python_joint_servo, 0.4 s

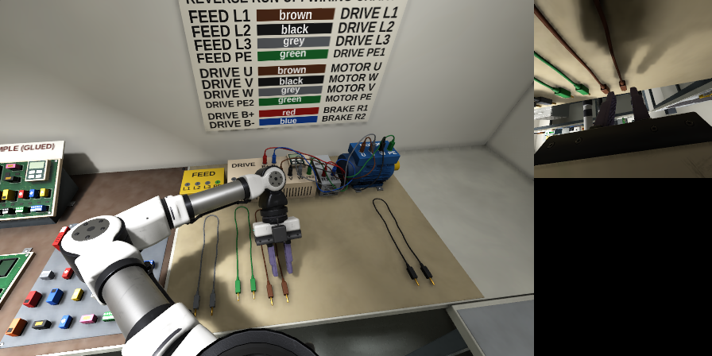R joints -51 83 99 115 58 99 107, 518 -72 41, -70 -7 -71, 11 -99 0, 26. Torso joints 664. Base. Head -6 43. Camera 252 -8 608, 72 -7 -69, -10 -100 0
arm.servo_j([-0.887, 1.442, 1.735, 2.005, 1.020, 1.732, 1.871])
arm.gripper.move(0.026)
torso.move(0.664)
base.move(0.000, 0.000, 0.000)
head.move(-0.099, 0.759)

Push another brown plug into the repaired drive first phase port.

arm.servo_j([-0.907, 1.409, 1.793, 2.069, 1.077, 1.690, 1.857])
